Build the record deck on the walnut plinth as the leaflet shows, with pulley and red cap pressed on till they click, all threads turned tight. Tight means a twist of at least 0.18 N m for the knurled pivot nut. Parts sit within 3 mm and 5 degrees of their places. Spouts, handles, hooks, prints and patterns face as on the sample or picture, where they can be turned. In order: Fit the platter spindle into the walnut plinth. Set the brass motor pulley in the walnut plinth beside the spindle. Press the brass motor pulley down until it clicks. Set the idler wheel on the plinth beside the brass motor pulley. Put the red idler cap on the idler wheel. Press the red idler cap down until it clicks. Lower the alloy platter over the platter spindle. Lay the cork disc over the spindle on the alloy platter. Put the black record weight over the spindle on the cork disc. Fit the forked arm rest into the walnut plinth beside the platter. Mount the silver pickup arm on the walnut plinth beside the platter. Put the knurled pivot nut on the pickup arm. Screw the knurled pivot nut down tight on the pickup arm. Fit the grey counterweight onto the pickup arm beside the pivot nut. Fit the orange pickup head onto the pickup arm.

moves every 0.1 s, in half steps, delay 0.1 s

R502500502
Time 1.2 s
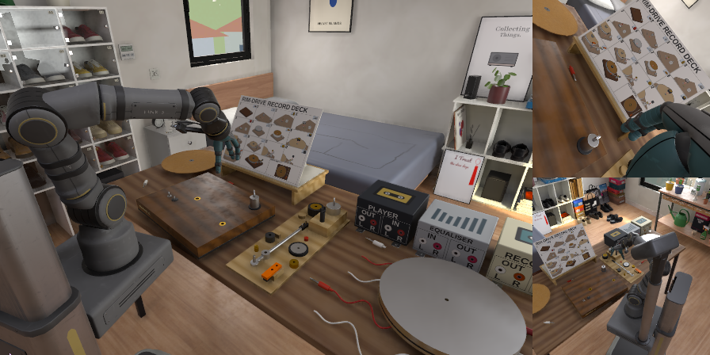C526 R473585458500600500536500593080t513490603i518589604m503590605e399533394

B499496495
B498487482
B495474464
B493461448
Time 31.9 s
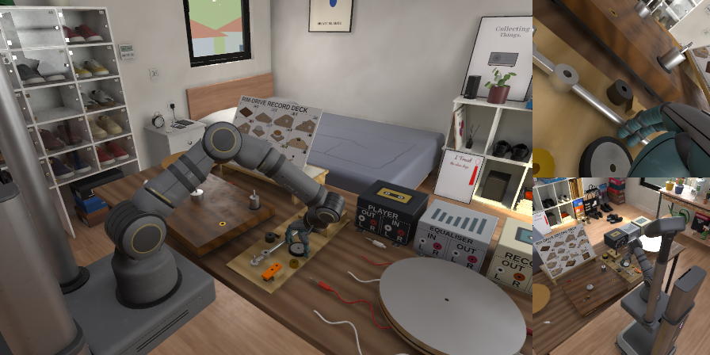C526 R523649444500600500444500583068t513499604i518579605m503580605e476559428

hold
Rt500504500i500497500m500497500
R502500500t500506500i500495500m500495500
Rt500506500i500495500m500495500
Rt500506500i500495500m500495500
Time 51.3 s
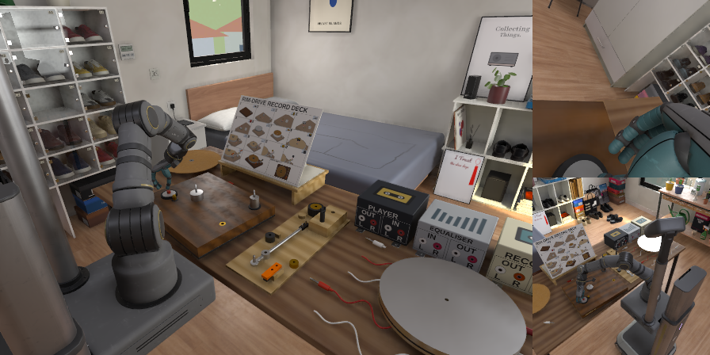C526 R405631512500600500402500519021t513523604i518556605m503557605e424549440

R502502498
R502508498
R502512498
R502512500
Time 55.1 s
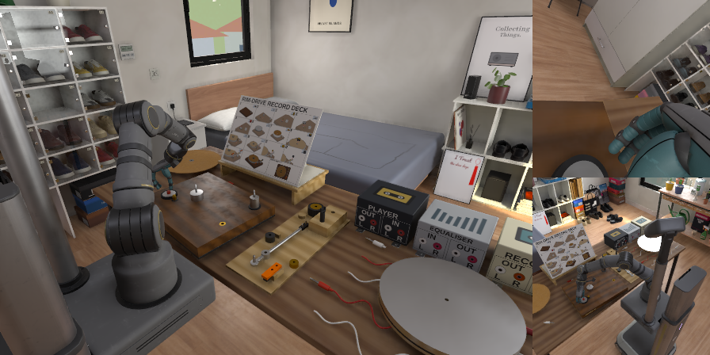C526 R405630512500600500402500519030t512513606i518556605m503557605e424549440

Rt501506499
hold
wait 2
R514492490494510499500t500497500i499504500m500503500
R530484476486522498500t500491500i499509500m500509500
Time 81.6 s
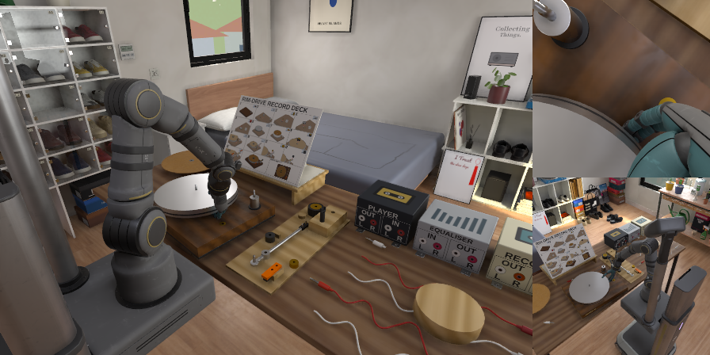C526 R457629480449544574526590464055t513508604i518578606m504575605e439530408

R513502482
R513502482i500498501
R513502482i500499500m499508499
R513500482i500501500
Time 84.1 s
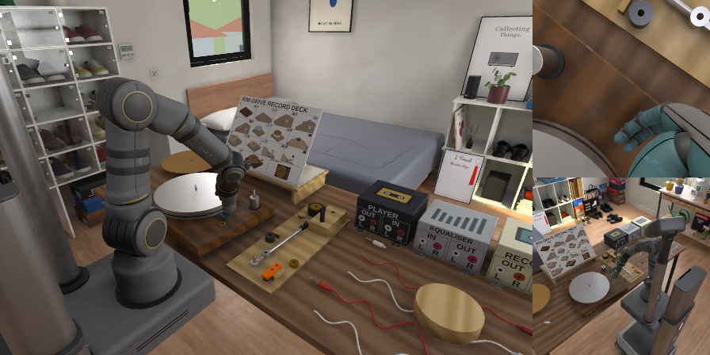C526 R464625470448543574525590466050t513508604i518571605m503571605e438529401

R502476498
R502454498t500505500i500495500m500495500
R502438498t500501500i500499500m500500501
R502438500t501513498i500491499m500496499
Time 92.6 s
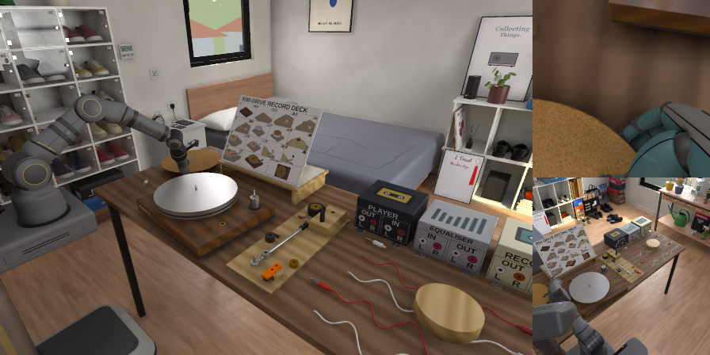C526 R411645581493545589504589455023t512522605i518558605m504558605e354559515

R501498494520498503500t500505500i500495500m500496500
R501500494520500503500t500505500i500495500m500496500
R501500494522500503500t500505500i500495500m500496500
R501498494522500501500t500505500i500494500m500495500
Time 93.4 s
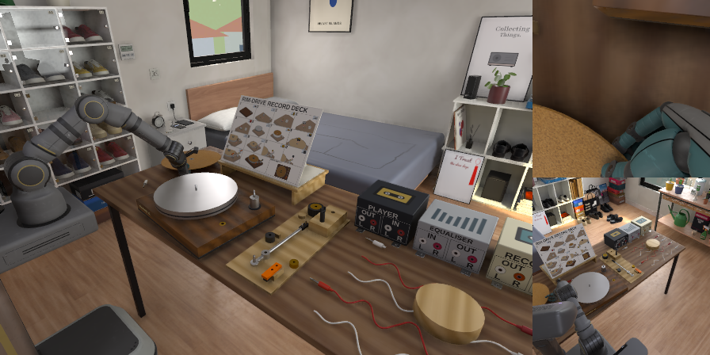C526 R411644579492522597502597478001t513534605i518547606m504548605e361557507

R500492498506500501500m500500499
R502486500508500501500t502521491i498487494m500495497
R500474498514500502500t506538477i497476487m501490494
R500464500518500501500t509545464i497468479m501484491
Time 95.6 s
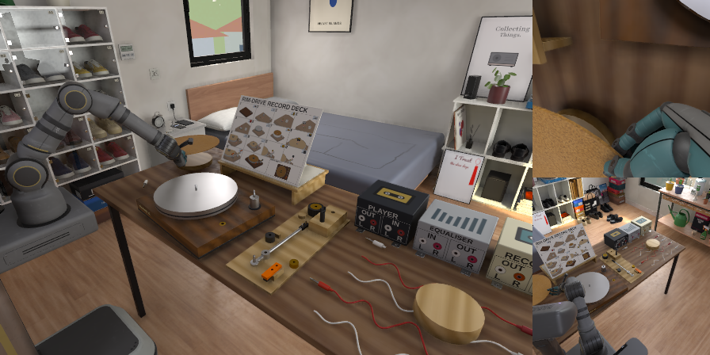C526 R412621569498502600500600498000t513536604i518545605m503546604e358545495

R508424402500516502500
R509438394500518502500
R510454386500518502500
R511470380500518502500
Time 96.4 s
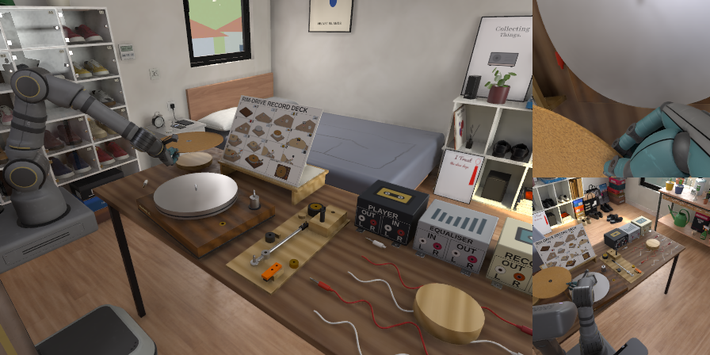C526 R416605532519503598497600498000t513536604i518545605m503546604e342532479

R512512374500520502500
R512514372498520502500
R510514374498522502500
R510512374498522502500
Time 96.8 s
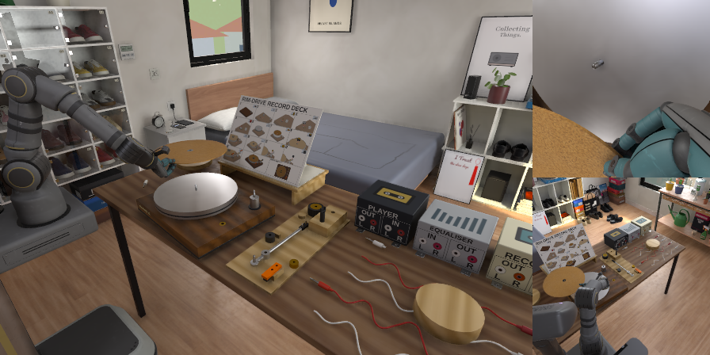C526 R418608510530504595496600497000t513536604i518545605m503546604e340531474

R510514374500522502500
R512514374500522502500
R513520385500520502500
R511530398500518502500
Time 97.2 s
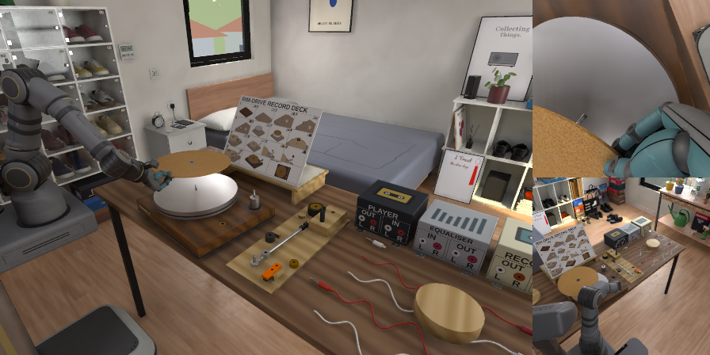C526 R420610489542505591495600497000t513536604i518545605m503546604e342532471

R507540422500514500500
R506548446
R502546470500504500500
R502540488
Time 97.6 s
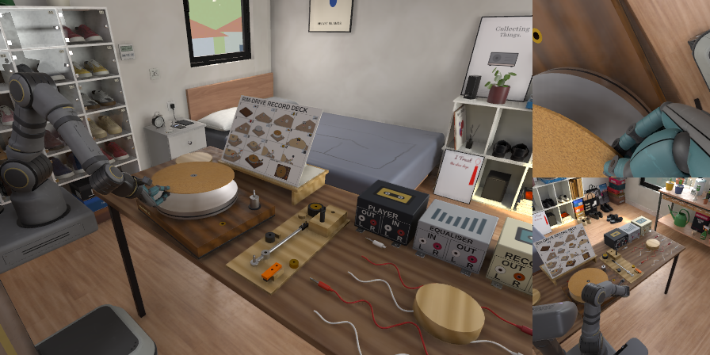C526 R421616476549505587494600498000t513536604i518545605m503546604e348534468

R501526496
Rt508542465i497468477m501485492
R502504502
hold
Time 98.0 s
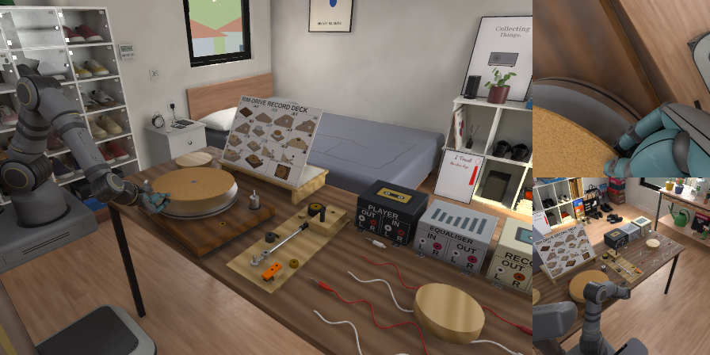C526 R421621475549505587494600498000t512536604i518545605m503546604e352536468

hold
hold
R500500500
hold
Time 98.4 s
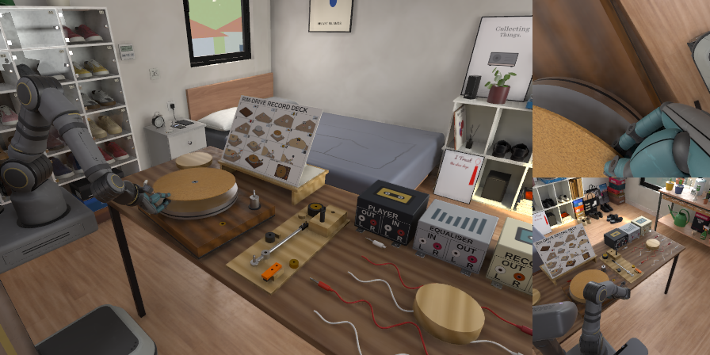C526 R422621475549505587494600497000t512537604i518545605m503546605e352536468

R500502502
R499504504
R501506508502502502500
R501508510
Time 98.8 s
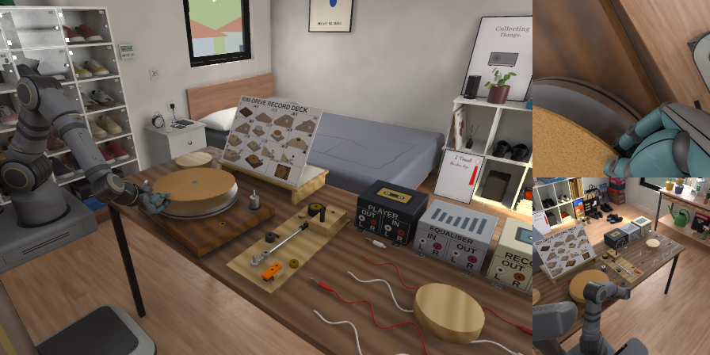C526 R421621475549505587494600497000t512537604i518545605m503546605e352536468

R501510508501500504500
R499512506500500502500
R502510502495500503500
R502504502493500503500
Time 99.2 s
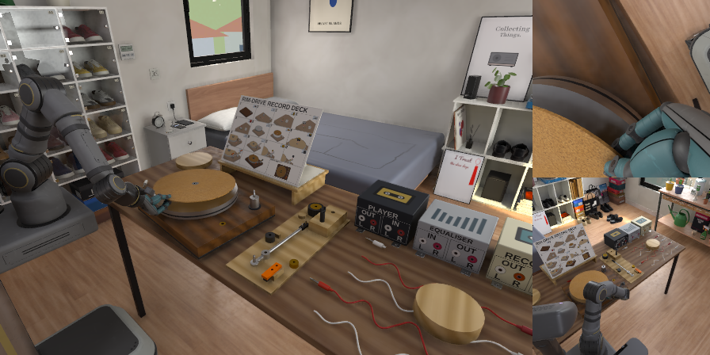C526 R421623477549506587492600498000t512537604i518545605m503546605e353537468

R502500502493500503500
hold
R500500500498500502500
hold
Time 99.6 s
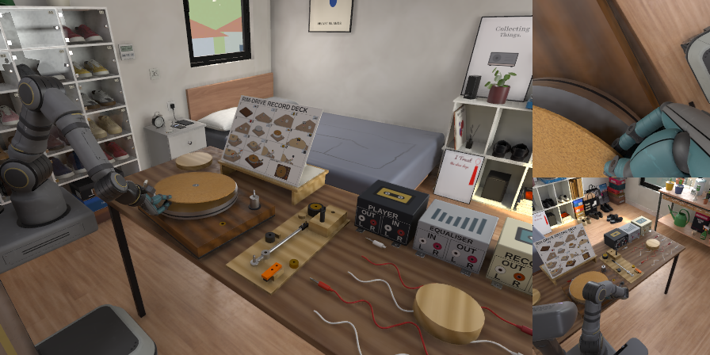C526 R421624477549510587490599495000t512537604i518545605m503546605e353536469

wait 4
R500500502
R499500504
hold
hold
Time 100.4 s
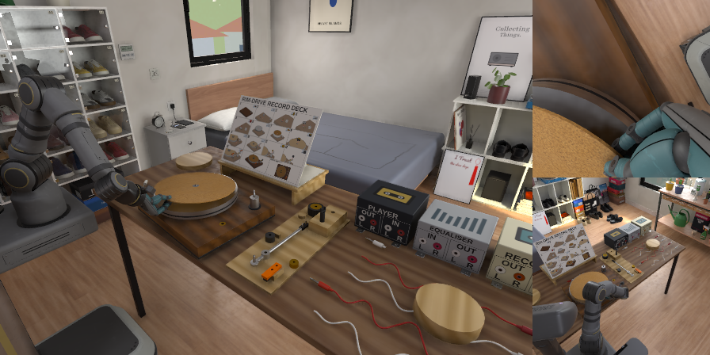C526 R421624477549510586490599494000t512537604i518545605m503546605e352536469

hold
R502500500496500501500t506534477i498475484m501488493
R502500500492500503500t502513495i499491496m500496498
R502498500485500506500t500499500i500501500m499500500
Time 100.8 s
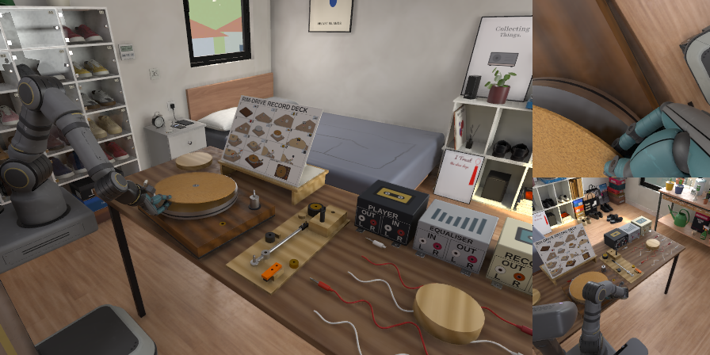C526 R421624477549511586490599494000t512536604i518545605m504546605e352536469

R500498502481500507500t500499500m499501500
R500498502477498509500t500499500i500502500m499502500
R499500504474498510500t500499500i500502500m500503500
R502500502474498510500t500494500i500505500m499506500
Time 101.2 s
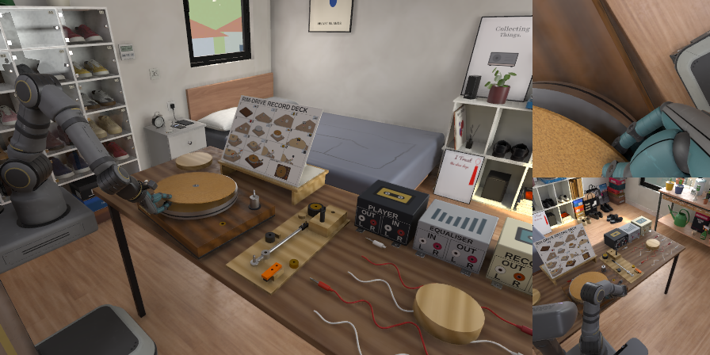C526 R421624477548521585486598484001t512534604i518547606m504548605e350535470

R502500502474500510500t500492500i500506500m500506500
R502500502474500510500t500494500i500506499m500504500
R500500502474500510500i500503500
R500502502474498510500i499500500m500503501
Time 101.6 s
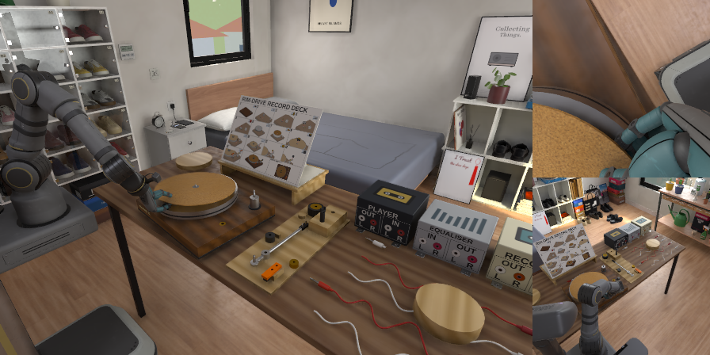C526 R421625477546536581480593470013t512527604i518553605m503553605e347533473

R500502500477498509500i500499500
R499502496481498507500
R495504491487500506500m500503501
R494504489491500505500
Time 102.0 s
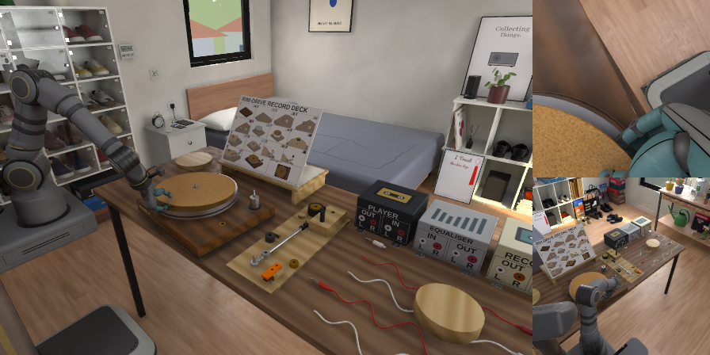C526 R421625477543549576476587457014t512527604i518553605m503553605e345533474

R494506487493500505500
R494506489m500503501
R494504487
R492504487
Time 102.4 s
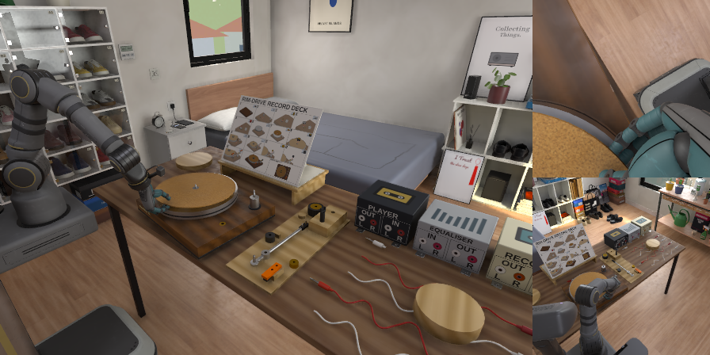C526 R420626475542554573473584453014t512527604i518553605m503555605e345533475

R492502485
R489492480m501500500
R486478474m500497499
R484470471502500498500
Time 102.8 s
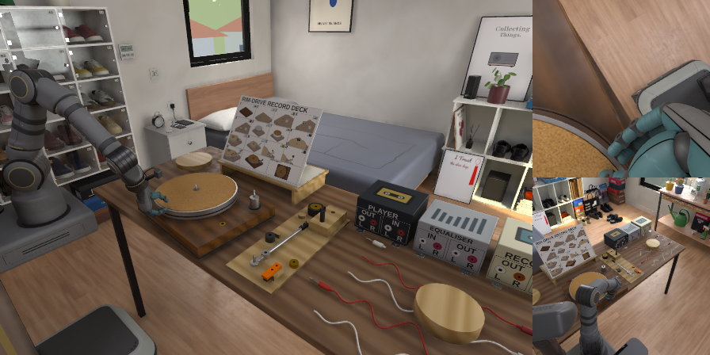C526 R418627472541554573473584453015t512527604i518553605m504556606e344533474

R485470476
R492480485m500498500
Rm500499500
R500496498
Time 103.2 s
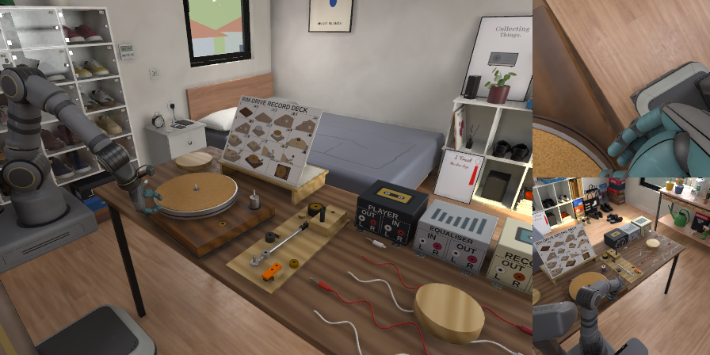C526 R416622468542553574474585454014t512527604i518553605m503553605e340531472

hold
hold
B500499500
B500493500
B500481500
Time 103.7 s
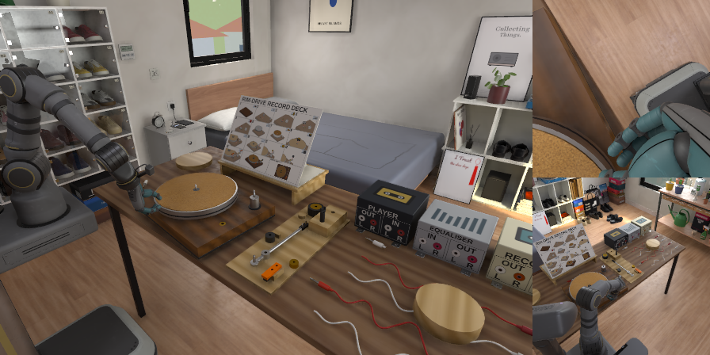C526 R416621468542553574474585454014t512527604i518553605m503553605e340531472

B499466500
B499452500
B498442500
B498437500
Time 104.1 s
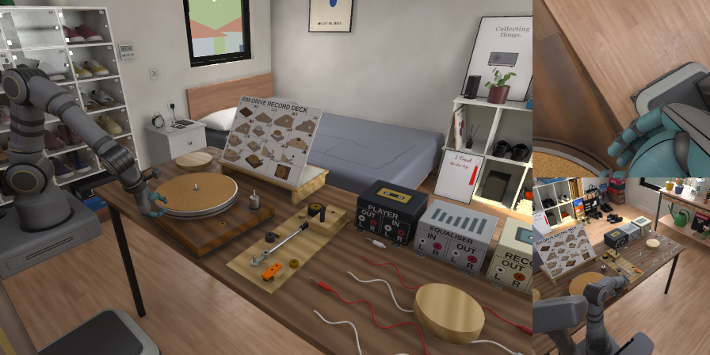C526 R424621460542553574474585454014t512527604i518553605m503553605e349531464

B498435500
B499436500
B499440500
B499449500
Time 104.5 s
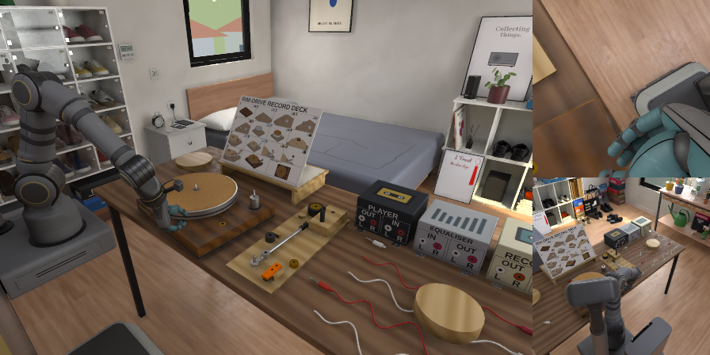C526 R443622442542553574474585454014t512527604i518553605m503553605e368531446

B499460500
B499474500
B500487500
B503492500
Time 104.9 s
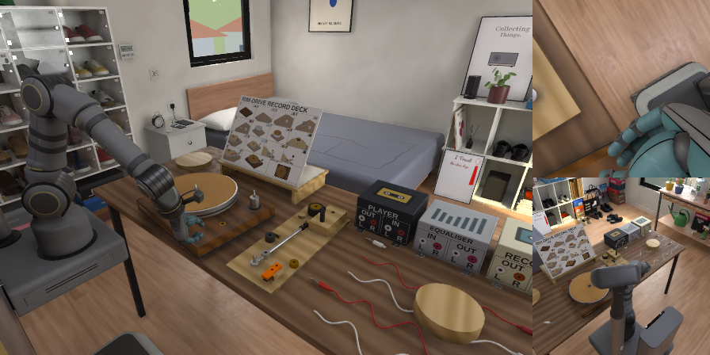C526 R457622430542553574474585454014t512527604i518553605m503553605e381531434

B508484500
B513470500
B518458500
B521449500
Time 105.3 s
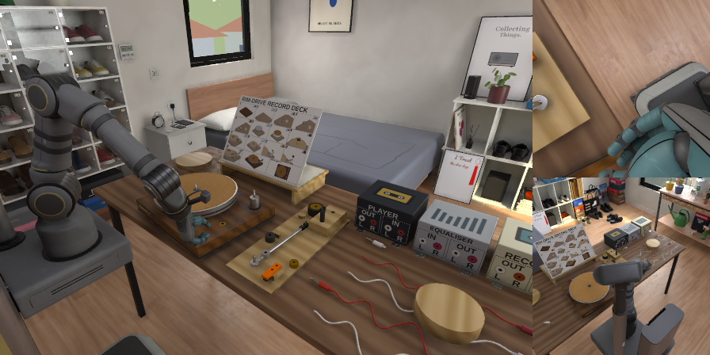C526 R462621428542553574474585454014t512527604i518553605m503553605e387531432

B524442500
B526439499
B526438499
B525441500
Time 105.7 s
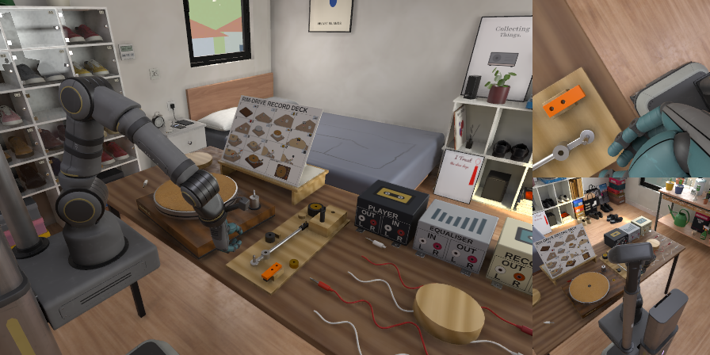C526 R486621420542553574474585454014t512527604i518553605m503553605e410531424

B523447500
B519456500
B514466500
B509478500
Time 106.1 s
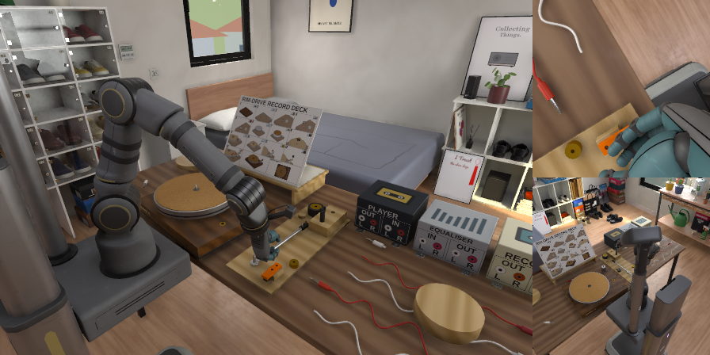C526 R509622412542553574474585454014t512527604i518553605m503553605e433531417

hold
hold
hold
hold
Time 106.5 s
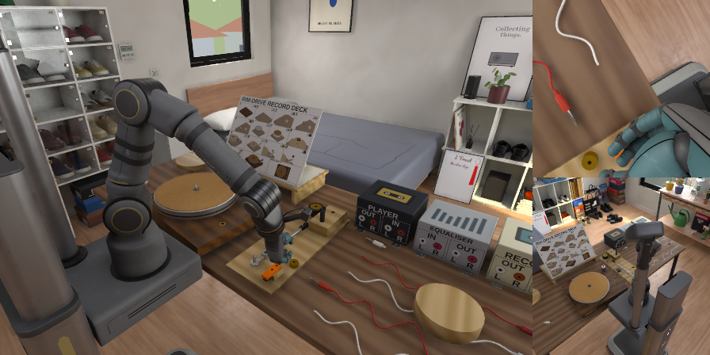C526 R514622411542553574474585454014t512527604i518553605m503553605e439531415

hold
hold
R502500502500498500500t500498500i500501500m500501500
R505500511499490496500t500493500i500506500m500507500
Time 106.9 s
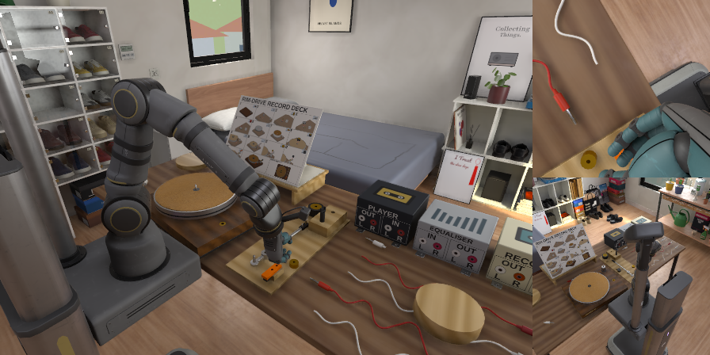C526 R514622411542553574474585454014t512526604i518553605m503553605e439531415

R511498524497476492500t500487500i500512500m500512500
R520498545495454481500t500483500i500516500m500516500
R531496567492432475500t500482500i500518500m500518500
R537496582491416466500t500483500i500516500m500516500
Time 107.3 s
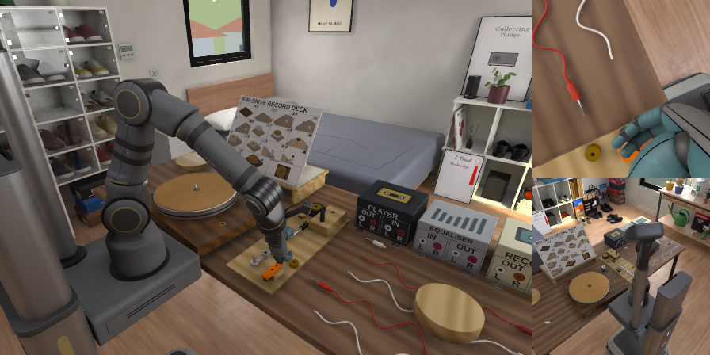C526 R516621415533552579487585449041t512513604i518566605m503566605e439531415

R541494593489408462500
R543494597490404460500
R542494601488404458500
R542494601488404456500
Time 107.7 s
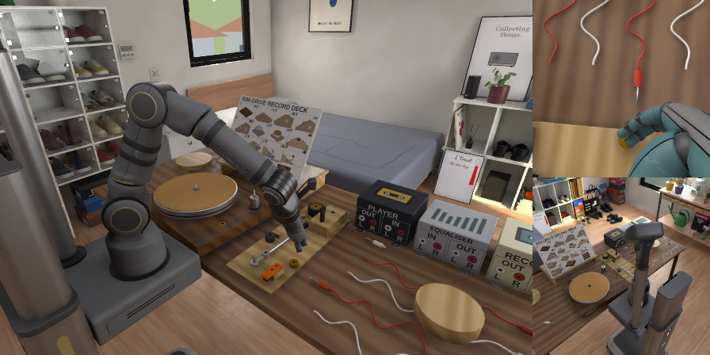C526 R521621430500554584532580449067t512499604i518579605m503579605e444533418

R540492603486404454500
R540492603487404452500
R540492603487406452500
R538492604487406452500
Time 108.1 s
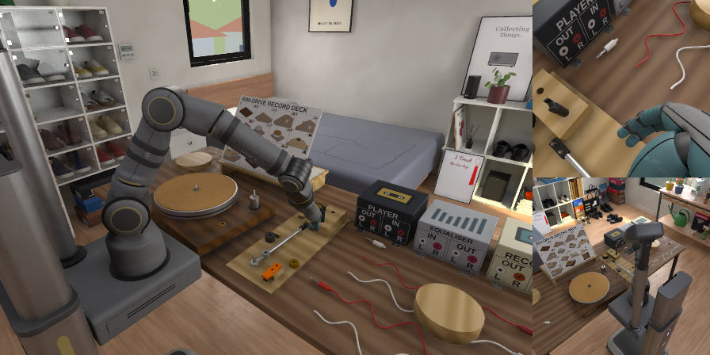C526 R527620447471564571574562474068t512498604i518579605m503579605e450536421

R538492604485408451500
R535496606485408449500
R534504604485408447500
R533520606486410445500
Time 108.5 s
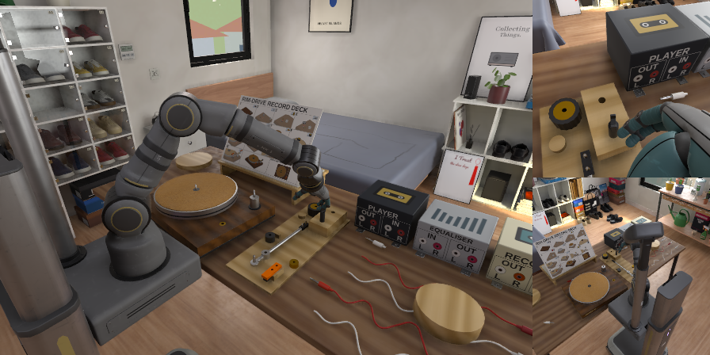C526 R533619463460579546591538515068t512498604i518579605m503579605e456541425

R531538606484410445500
R529556605484412443500
R528570603482412443500
R526574599484416443500
